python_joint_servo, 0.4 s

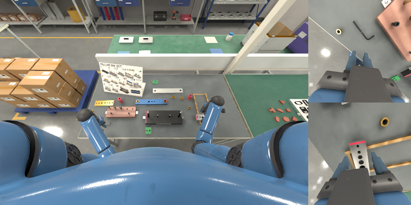R joints 28 6 98 0 -105 -114, 427 -398 66, 0 0 -100, 100 -7 0, 70. L joints 35 -9 121 0 -112 0, 317 381 99, 0 0 -100, 57 -82 0, 23. Torso joints 759. Base. Head 0 60. Camera 97 0 848, 50 0 -87, 0 -100 0
right.servo_j([0.484, 0.108, 1.715, 0.002, -1.827, -1.983])
right.gripper.move(0.070)
left.servo_j([0.610, -0.154, 2.104, -0.001, -1.953, -0.003])
left.gripper.move(0.023)
torso.move(0.759)
base.move(0.000, 0.000, 0.000)
head.move(0.002, 1.048)

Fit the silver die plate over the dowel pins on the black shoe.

right.servo_j([0.485, 0.102, 1.690, 0.002, -1.796, -1.984])
